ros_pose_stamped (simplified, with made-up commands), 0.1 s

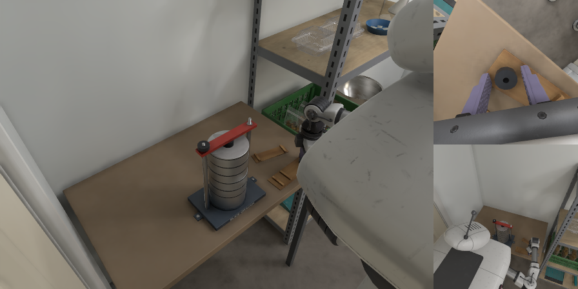R 530 -312 19, 0 1 -100, -79 62 1, 45. Base. Camera 116 394 809, 58 -44 -68, -62 -79 -2
pose: {position: {x: 0.5299, y: -0.3121, z: 0.0187}, orientation: {x: -0.436, y: 0.900, z: 0.006, w: 0.001}}
gripper: {position: 0.0447}
base: {forward: 0.0000, left: 0.0000, turn_left: 0.000}

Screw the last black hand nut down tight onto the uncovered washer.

pose: {position: {x: 0.5300, y: -0.3121, z: 0.0187}, orientation: {x: -0.436, y: 0.900, z: 0.005, w: 0.001}}
gripper: {position: 0.0047}
